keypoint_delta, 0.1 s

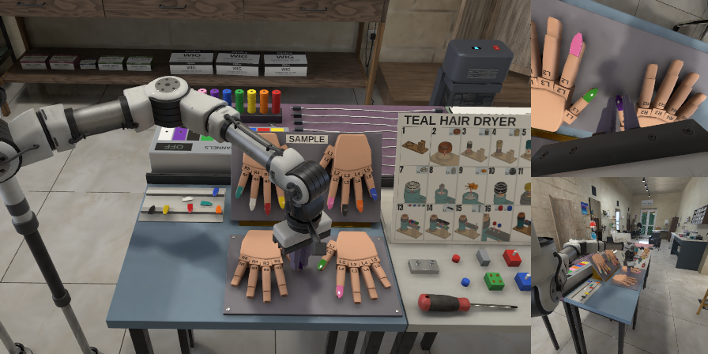R 85 770 647, 0 100 1, -87 1 -49, 13. Base. Camera 1665, 1 64 77, 100 -2 0

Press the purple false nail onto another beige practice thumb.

R500510500489499494511499506 B500500500
